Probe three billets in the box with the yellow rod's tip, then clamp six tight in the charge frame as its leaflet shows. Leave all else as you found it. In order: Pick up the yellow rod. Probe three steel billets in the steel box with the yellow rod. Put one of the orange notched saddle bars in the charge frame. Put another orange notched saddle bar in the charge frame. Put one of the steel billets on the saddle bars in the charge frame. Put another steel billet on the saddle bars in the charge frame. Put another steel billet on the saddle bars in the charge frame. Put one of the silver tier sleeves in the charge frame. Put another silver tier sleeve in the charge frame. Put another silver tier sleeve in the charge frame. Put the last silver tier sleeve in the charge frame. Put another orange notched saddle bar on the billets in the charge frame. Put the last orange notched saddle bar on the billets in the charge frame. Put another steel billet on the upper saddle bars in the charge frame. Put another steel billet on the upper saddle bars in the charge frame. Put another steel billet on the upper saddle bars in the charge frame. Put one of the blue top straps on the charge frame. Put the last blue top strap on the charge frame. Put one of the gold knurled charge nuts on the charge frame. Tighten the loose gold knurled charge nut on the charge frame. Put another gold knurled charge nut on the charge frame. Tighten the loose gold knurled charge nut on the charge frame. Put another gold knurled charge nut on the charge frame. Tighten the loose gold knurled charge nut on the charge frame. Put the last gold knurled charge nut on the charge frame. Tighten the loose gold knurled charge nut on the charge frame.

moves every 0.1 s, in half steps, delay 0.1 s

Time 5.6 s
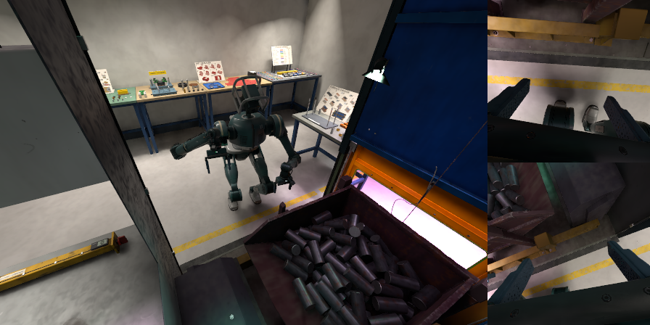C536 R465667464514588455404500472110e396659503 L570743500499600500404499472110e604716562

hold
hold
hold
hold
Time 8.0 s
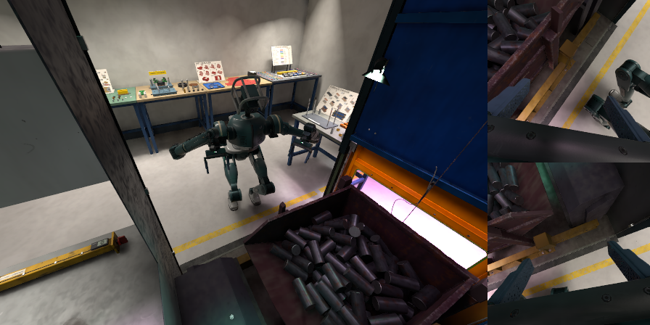C536 R465667464514588455404500472110e395659503 L587673509464587465429499570110e639673577

L461432535497536503500e505458476
L465440531497532503500e504456480
L471450525497526503500
L484472515499516502500
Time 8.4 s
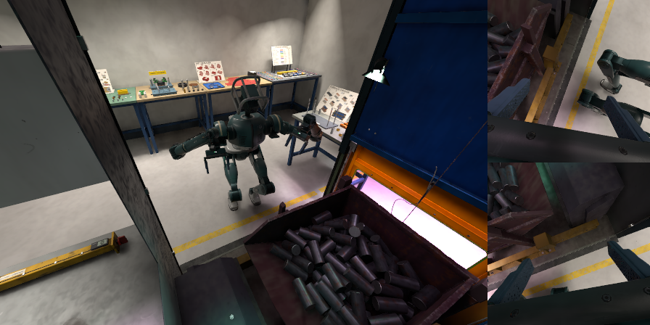C536 R465666464514588455404500472110e395659503 L579660516455585472447500585110e640666572

L493492505
hold
L500500500
hold
B501499496
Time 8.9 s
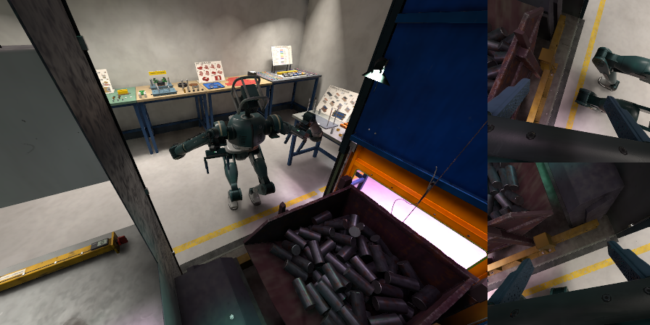C536 R465666464514588455404500472110e395659503 L579659516455585473450500586110e639665570

B503496489
B506492481
B508488473
B510485465
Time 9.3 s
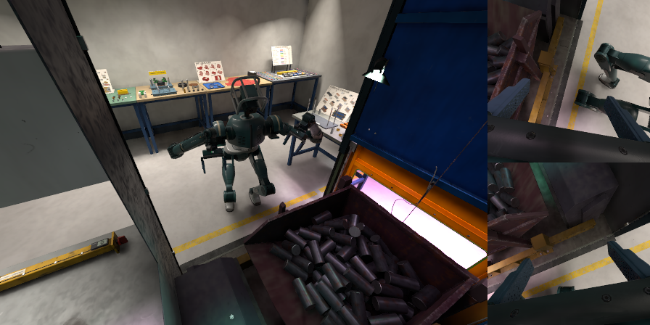C536 R457666463511588454403500477110e389659506 L573659510453585476454500589110e636665561

B512482457
B514480451
B515477445
B517475439
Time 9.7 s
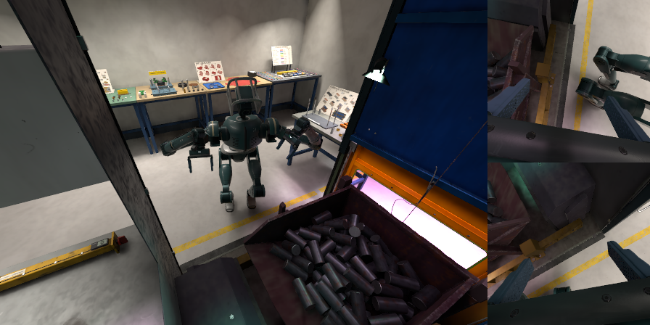C536 R434666464505588453400500491110e373659516 L555659493450585483467500594110e625665535

B518472434
B519470428
B520467424
B521466420
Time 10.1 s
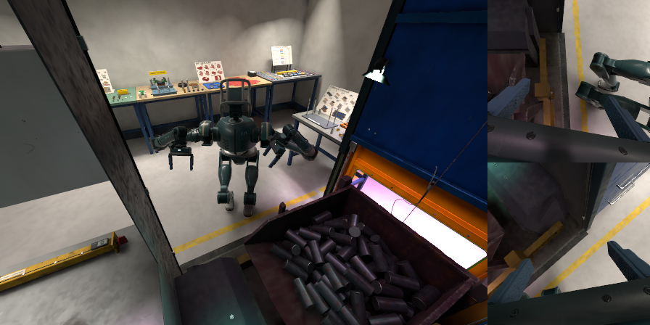C536 R401666471495588453401500511110e352659534 L526659474448585493488500599110e603665500

B522465418
B522465417
B522464415
B522464415
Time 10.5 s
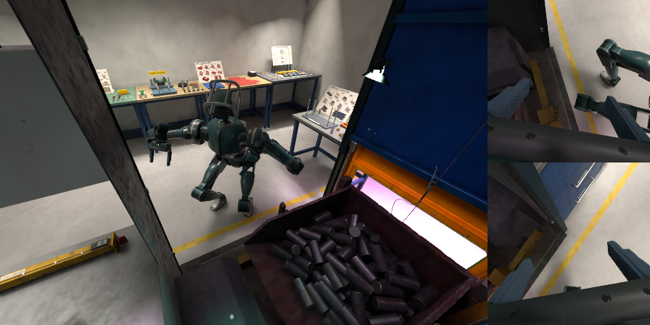C536 R368666485485588455405500533110e337659553 L491659461448585505509500600110e577665474

B522465416
B522465417
B522465418
B521467422
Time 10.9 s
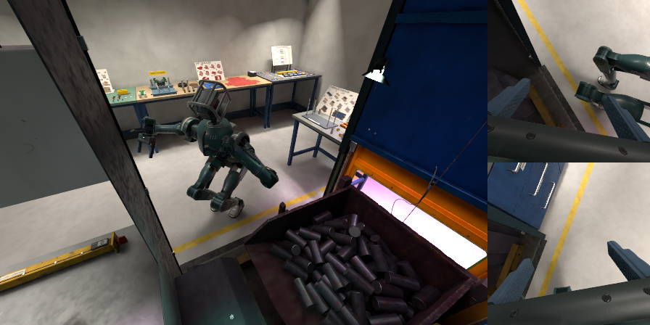C536 R333667512473588461418500558110e320659591 L444659456451585519536500593110e524665441

B520469426
B519470429
B518472434
B517474439
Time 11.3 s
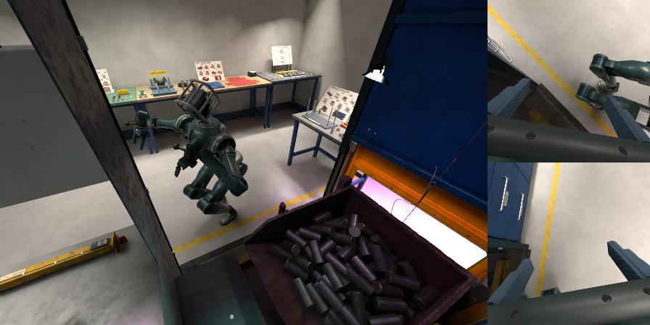C536 R311667539466588468432500573110e316659619 L409659460456585529555500583110e484665430

B515477445
B513480451
B512483459
B510486466
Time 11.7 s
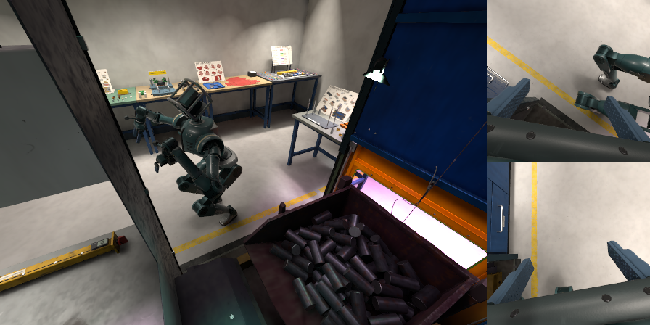C536 R301666559462588473443500582110e316659635 L387659467460585535566500575110e461665427

B507490474
B505493482
B503496490
B502498498
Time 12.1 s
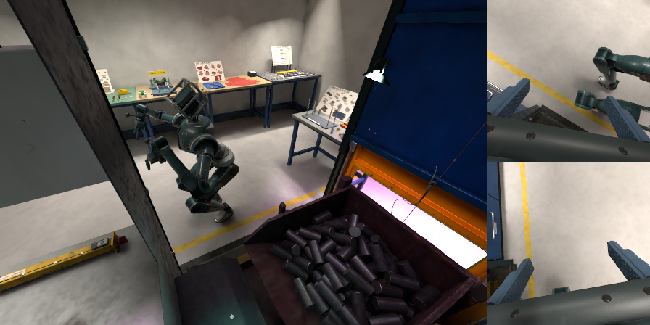C536 R297667569460588476449500586110e318659646 L376659472463585537571500570110e443665427

B503498506
B507495515
B512491523
B516488531
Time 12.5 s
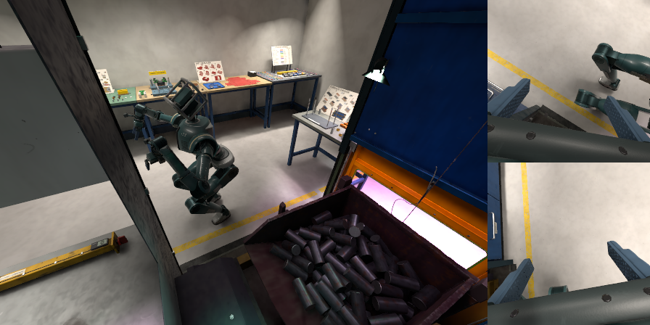C536 R293666565461588474445500584110e311659643 L376659471461585536568500573110e445665428

B519485538
B523482546
B526480552
B530479558
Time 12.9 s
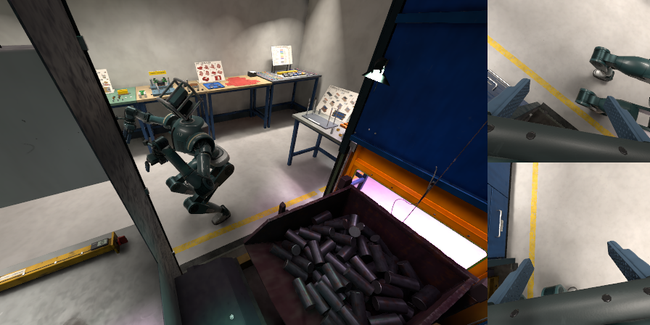C536 R283666552464588470436500577110e295659633 L376659467458585531560500580110e449665431

B533477564
B536475570
B537473574
B539472578
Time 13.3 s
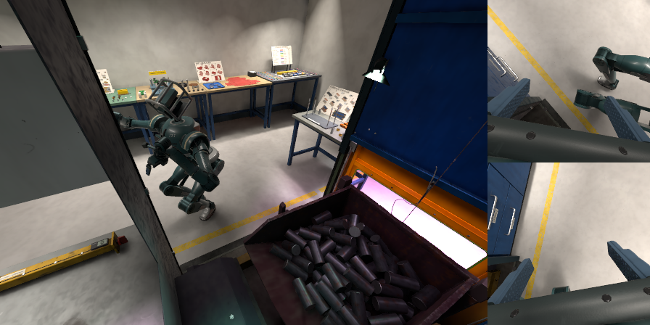C536 R270666526470588464423500563110e267659609 L377659461452585523543500590110e455665440

B541471581
B543471582
B543470584
B543470584
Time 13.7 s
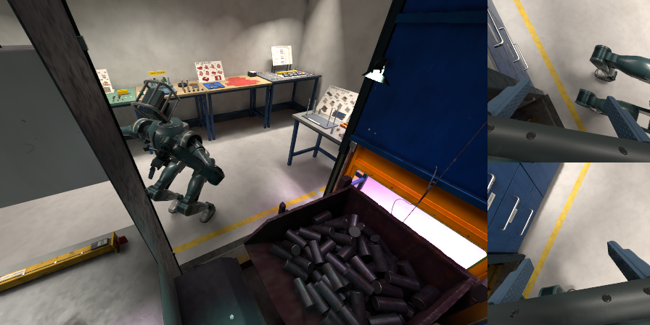C536 R260667487481588457408500540110e232659561 L380659453448585509517500599110e462665455

B543470585
B543471583
B542471581
B540472579
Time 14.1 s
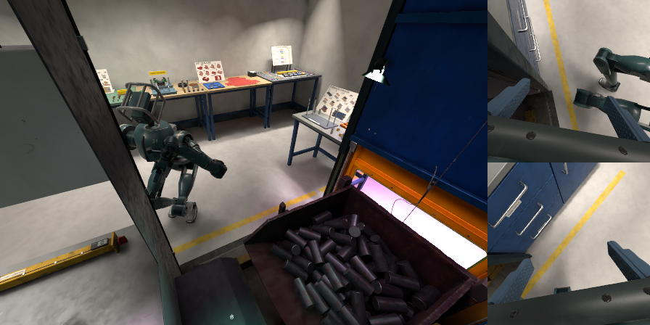C536 R260667450492588454401500516110e215659515 L386659447447585496492500600110e464665469

B539472577
B536474572
B534476567
B531478561
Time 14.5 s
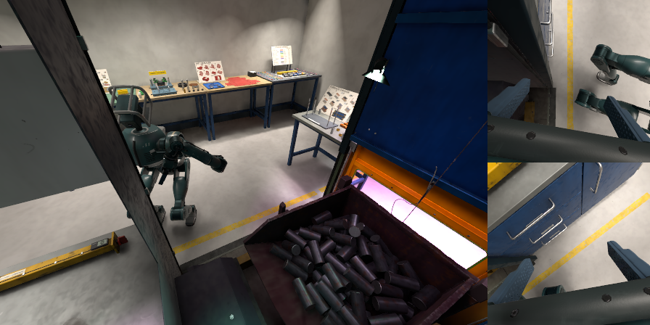C536 R268667418503588453400500495110e210659472 L391659443450585485471500596110e463665481

B528480555
B524482549
B521484542
B517487534
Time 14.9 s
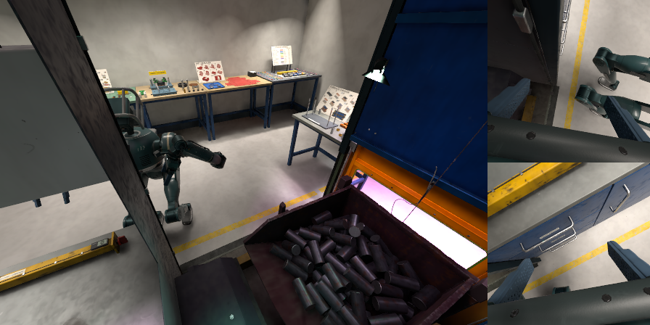C536 R278667398510588454402500480110e212659443 L396659440452585477457500590110e461665489

B513490526
B509493518
B505496510
hold
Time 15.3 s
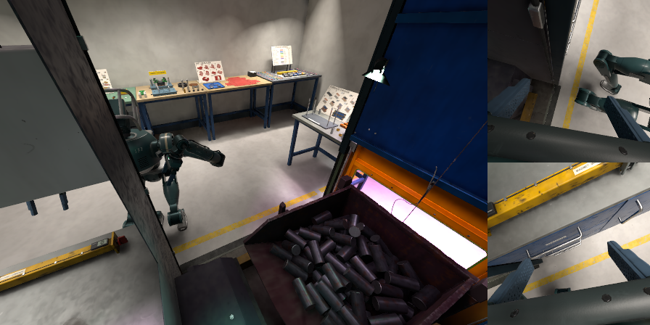C536 R282667390512588455403500474110e214659431 L397659440454585475452500588110e460665492

hold
hold
hold
R504508477503478508460e504492495
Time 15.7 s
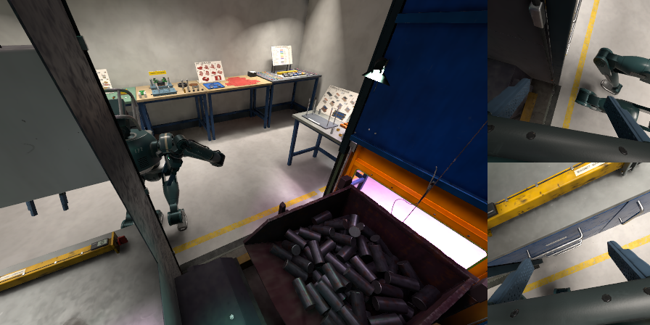C536 R282666391512588455403500474110e214659432 L397659440454585475452500588110e460665492

R509516453508456518460e517492480
R511520438512444523461
R510522437512440523500
R510522437512440523500e540500460
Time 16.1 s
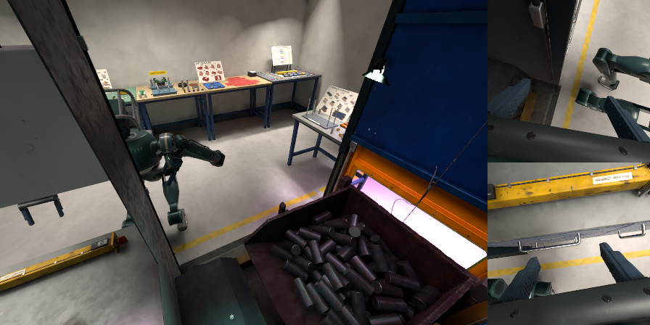C536 R284670379514593467421490440080e219659426 L397659440454585475452500588110e460665492

R511520435510440525500e538488462
R510520434510438525500e540478463
R508520433510438525500e547478461
R510520434510438525500e553480461
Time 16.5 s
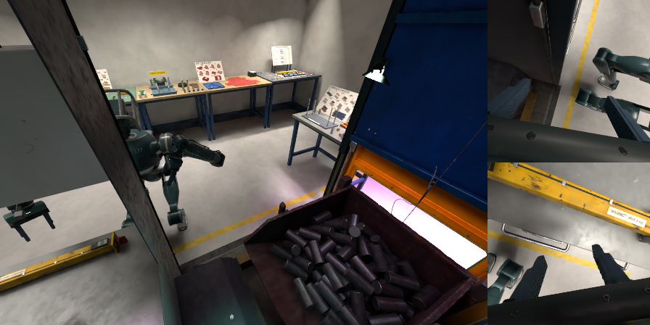C536 R286674365509598480457485411068e228655417 L397659440454585475452500588110e460665492

R510522434510438525500e556472463 Le502500504
R508520433510438525500e563472464
R505518433509440523500e567478465
R506520431510438525500
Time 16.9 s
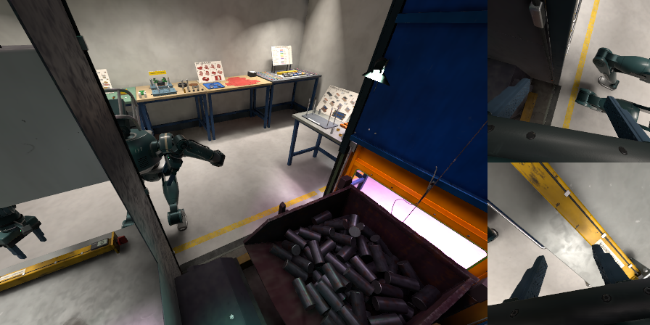C536 R288679351498599490503490401068e242650409 L397659440454585475452500588110e460665493

R507520434509440523500
R507518443507448522500
R504512453504460517500
R502504473502476510500
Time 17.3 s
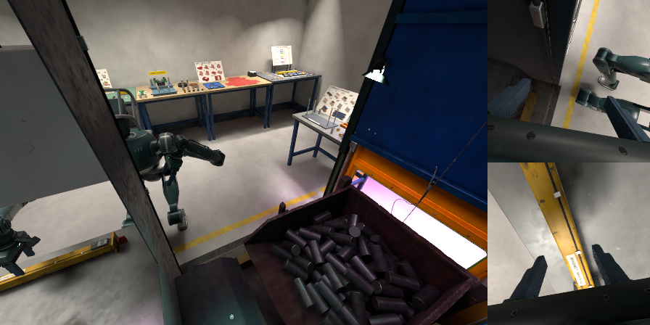C536 R290682339486599493541499409068e258647404 L397659440454585475452500588110e460665493

hold
hold
hold
R500542506500498500500
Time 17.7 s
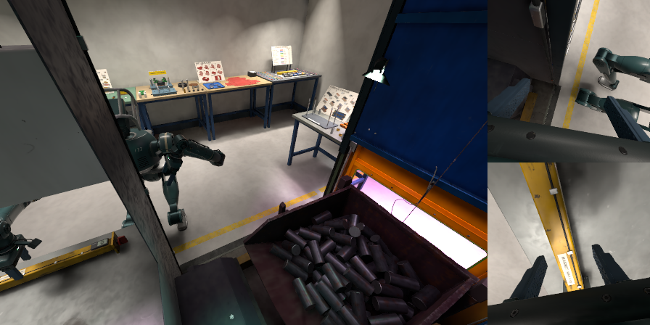C536 R290682338484598492544500410068e260647404 L397659440454585475452500588110e460665493

R498582511500496500500
R493600508
R492586501
R491564498
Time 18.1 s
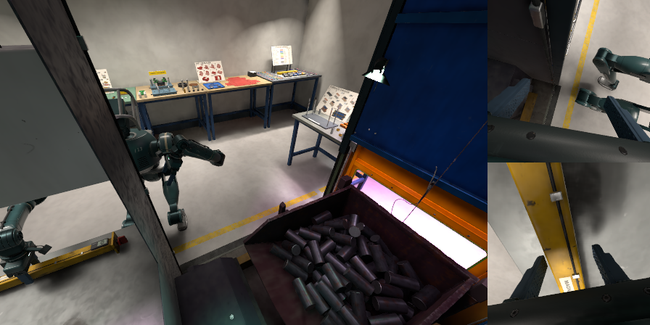C536 R289698339484598492546500411068e255654405 L397659440454585475452500588110e460665493

R491540498500498500460
R496520499500498500460
R497514500502500501460
R497514500502502501460
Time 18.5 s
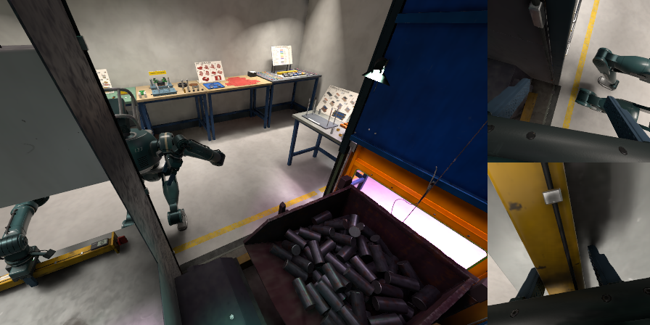C536 R288704338485598492546499411047e254658405 L397659440454585474452500588110e460665493

R496514502502500501460
R497514500502500501460
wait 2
R497506500
R497496500
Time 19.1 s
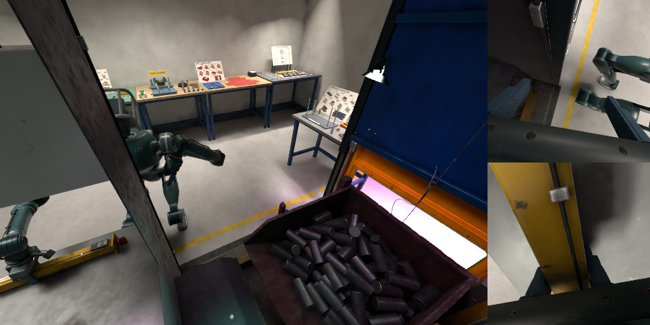C536 R288704338485598492546500411040e254658405 L397659440454585474452500588110e460665493

R497482500e498482499
R497466500
R497440503
R498414509
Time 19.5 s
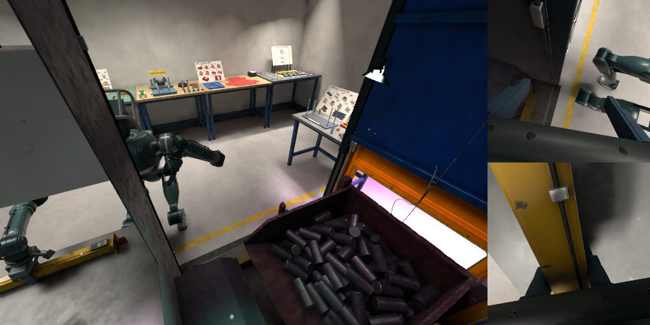C536 R287703339484598493546502411039e254656405 L397659439454585475452500588110e460665492

R491414535
R479422564498504499500
R470448580
R468464583500504497500e418500540
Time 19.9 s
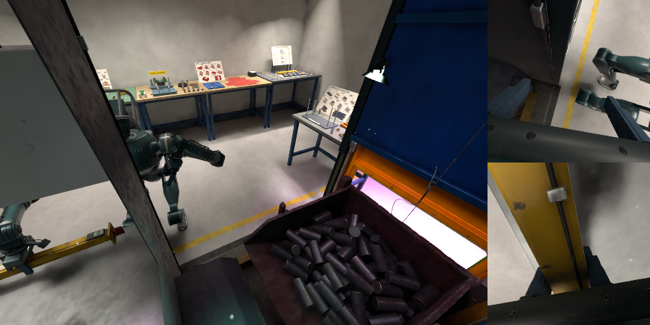C536 R284690348484598493545501411040e243653409 L397659439454585475452500588110e460665492

R468482586e424486542
R469482584500502500500e429486545
R469478584498502499500e432494547
R468480586e435500550
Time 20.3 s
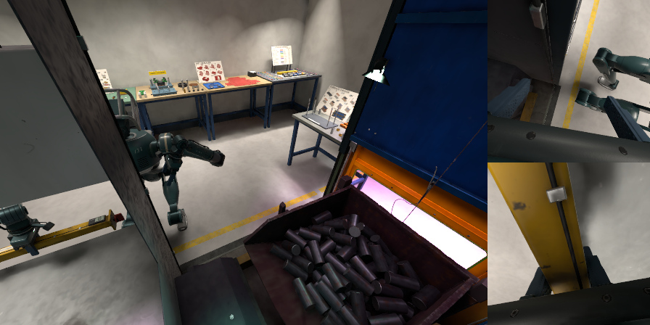C536 R276690365484598492543500410040e227653418 L397659439454585475452500588110e460666492

R468478583501504498500e444496549
R469482584e448494550
R468482583500504500500
R468480586
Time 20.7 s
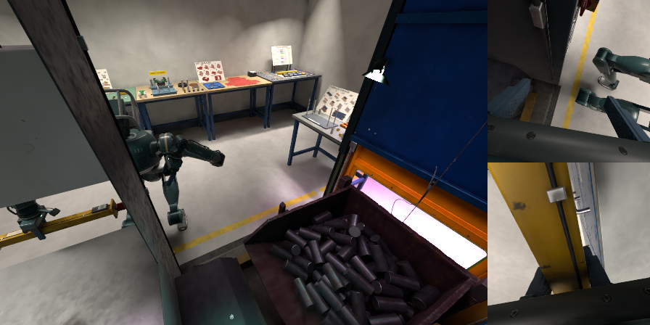C536 R269690383484599493541500409040e215652430 L397659439454585475452500588110e460665492

R469482584500504500500
R469482582
R472484571
R479484558500502500500
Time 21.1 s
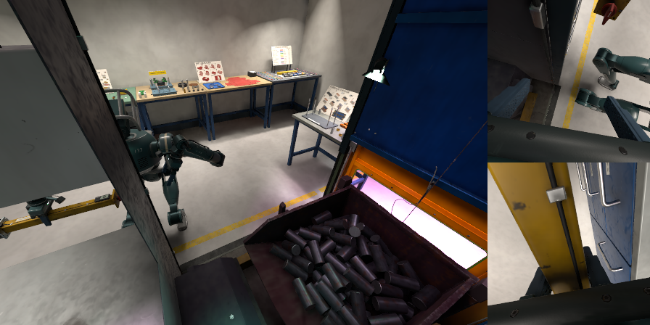C536 R262689400484599494539500408040e206652443 L397659439454585475452500588110e460665492

R488484532
hold
hold
hold
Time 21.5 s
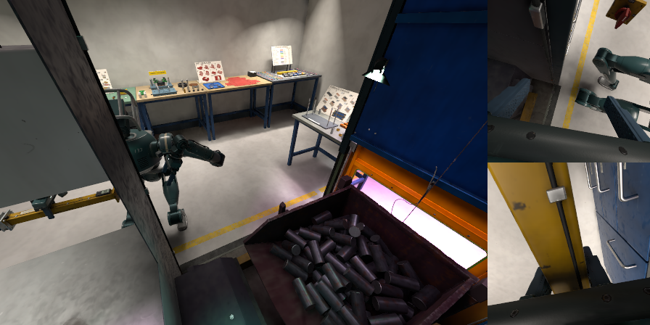C536 R259689406485599494538500408040e204652446 L397659439454585475452500588110e460665492

R503484503499500502500
hold
B499501500
B498503502
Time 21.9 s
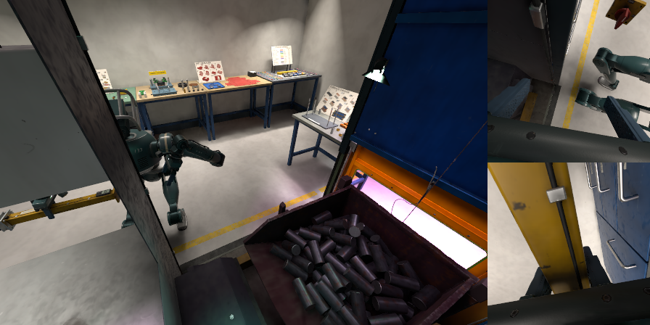C536 R259689406484599494538500408040e204652446 L397659439454585475452500588110e460665492

B497506506
B495509509
B493512512
B491515514
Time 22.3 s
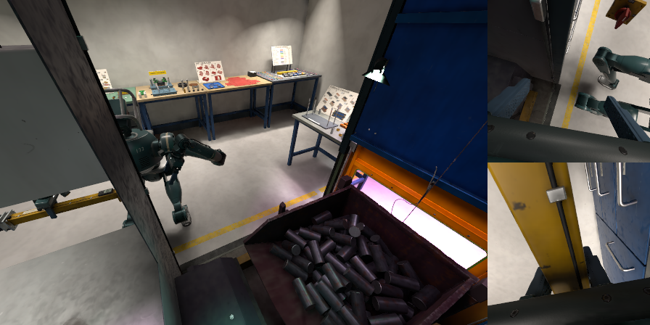C536 R264689407484599493540500408040e209652446 L401659443454585474450500587110e463665498

B489518517
B488521519
B486523522
B485525525
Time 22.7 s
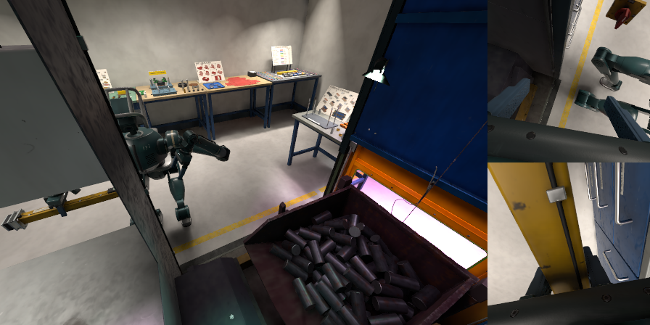C536 R274689410485599493544500410040e216652447 L409659452456585472446500584110e468665509

R502484501 B483528527
B482530529
B480532531
B479533532
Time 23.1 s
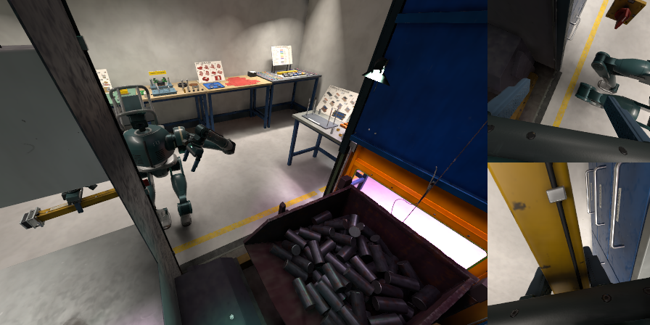C536 R293689417485599491552500415040e235652449 L424659471458585468439500579110e479665536

B478535533
B478537535
B477538537
B476538538
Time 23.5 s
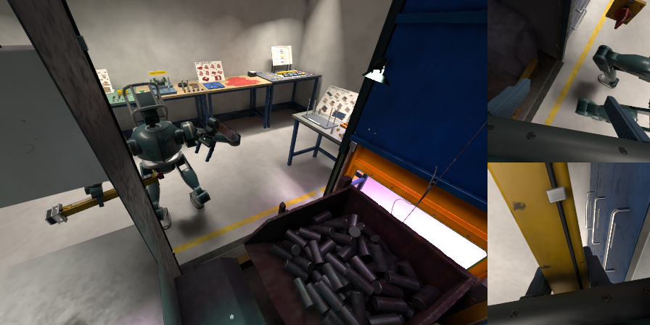C536 R314689427486599490560500420040e254652453 L439659495462585464431500573110e487665565

B475539538
B475539538
B476539538
B476540538
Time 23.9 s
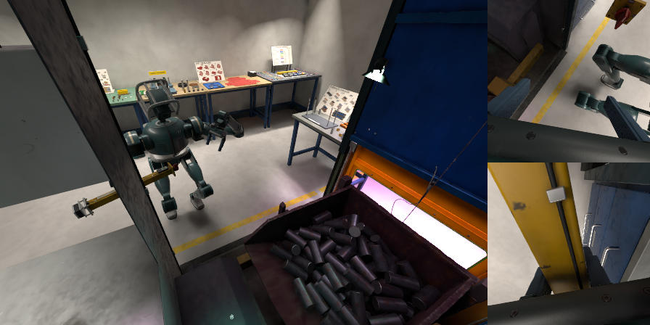C536 R337689441487599488569500428040e273652460 L453659522466585460424500564110e493665598

B476540538
B476539538
B476537537
B477536536
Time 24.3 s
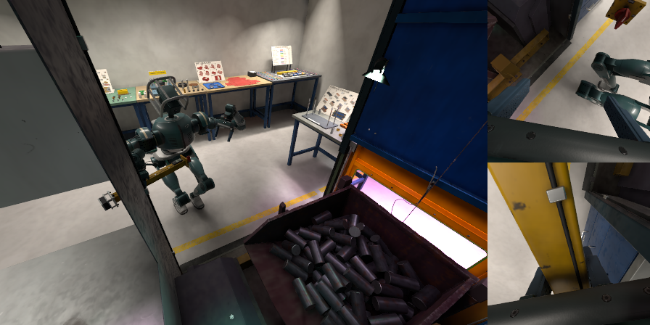C536 R357689457489599487577500436040e292652468 L464659551471585456417500555110e495665630

B478536535
B479534533
B480533531
B481531530
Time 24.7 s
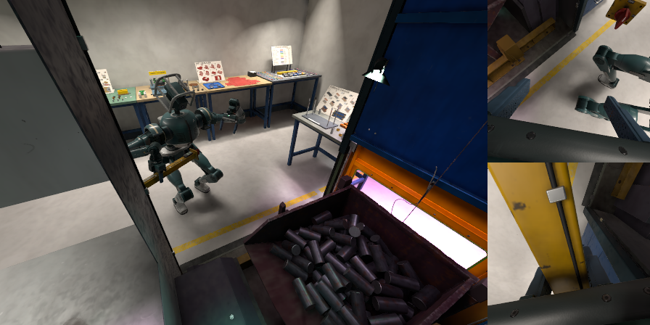C536 R374689474490599486583500444040e308652478 L470659578475585453412500547110e493665659

B483529528
B484526525
B485524523
B487522521
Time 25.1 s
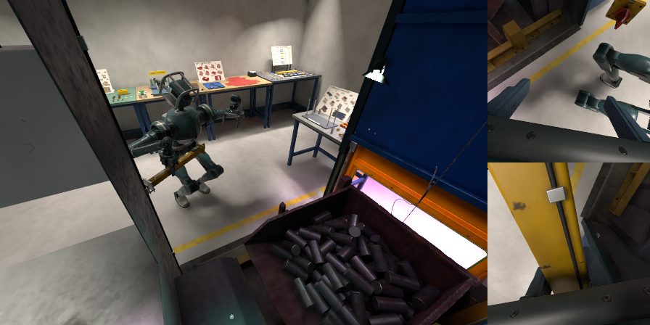C536 R386689488491599485587500451040e319652487 L474659599479585452408500539110e490665682

B489519518
B491516515
B492513513
B494510510
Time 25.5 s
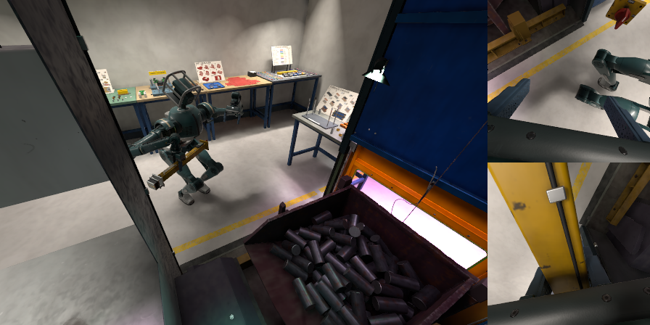C536 R393689498492599485589500455040e326652492 L475659613482585451406500535110e487665695

B496507507
B497505504
B500502502
B505499502
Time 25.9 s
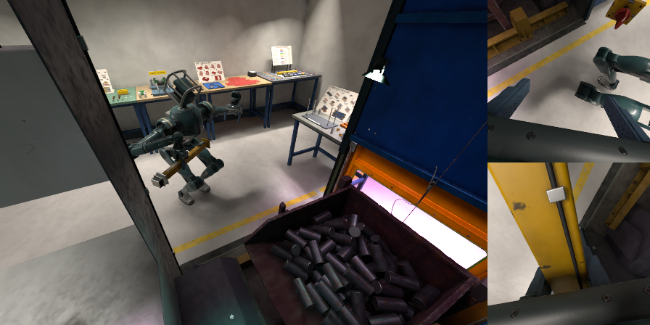C536 R396689501493599485590500457040e328652494 L475659618483585450406500533110e486665699

B513496505
R502486501 B521494509
B528492513
B535491516
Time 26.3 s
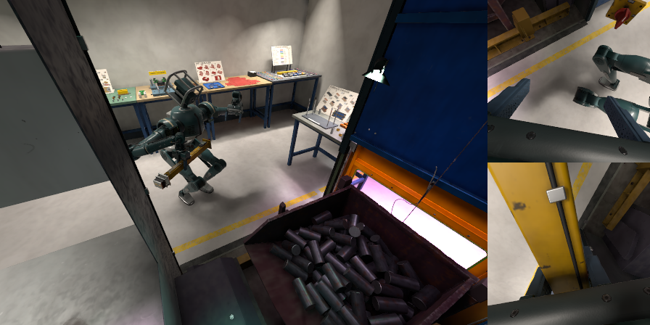C536 R402689496493599484591500459040e336652487 L480659615484585450405500531110e490665696

B542489518
B549488520
B554487523
B558486525
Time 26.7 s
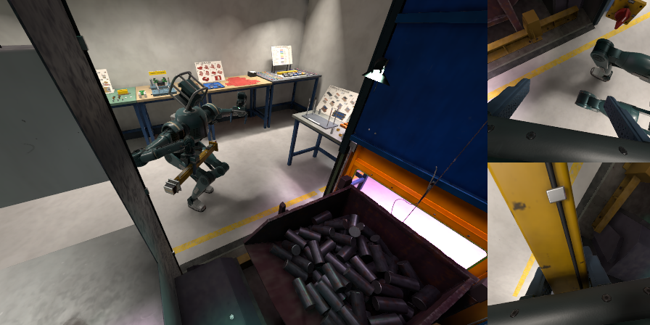C536 R419689486494599484593500463040e352652474 L491659608486585449404500527110e497665690

B562484527
B565483529
B568483530
B570483531
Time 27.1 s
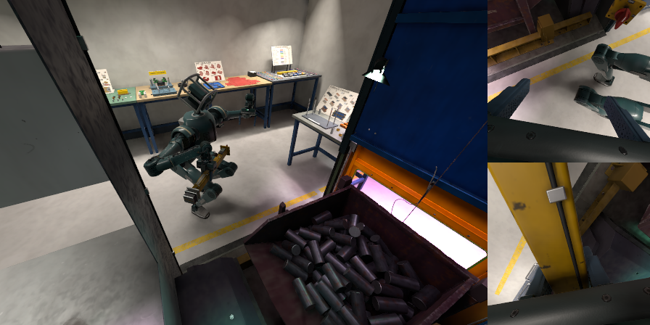C536 R452689468495599484596500472040e391652448 L513659596491585448402500518110e513665677

B571483531
B571483531
B570482530
B568483529
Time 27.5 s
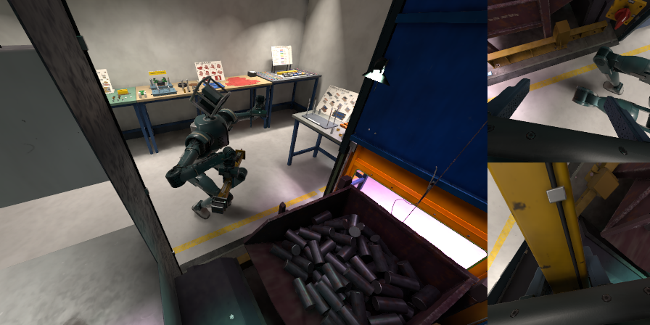C536 R488689453497599483598500481040e429652427 L536659587496585448400500509110e529665667

B565484528
B562485527
B558485526
B553486523
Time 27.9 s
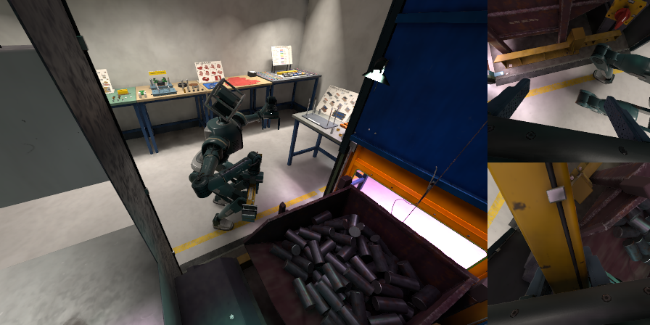C536 R521690442498599483599500489040e463652412 L558659579500585447400500500110e544665659

B547488520
B541489518
B534491515
B528493512
